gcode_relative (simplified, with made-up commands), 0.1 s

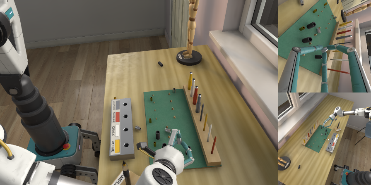R 637 -419 812, 40 75 -53, 84 -7 53, 14, tips 0 -13 200, 10 7 199, -13 7 200. Base. Camera 499 -844 1411, 4 76 -65, 99 -12 -8

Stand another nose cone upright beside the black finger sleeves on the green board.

G91 G1 X-0.3 Y-1.0 Z-10.0 A0.8 B0.5 C-0.5 S0.3
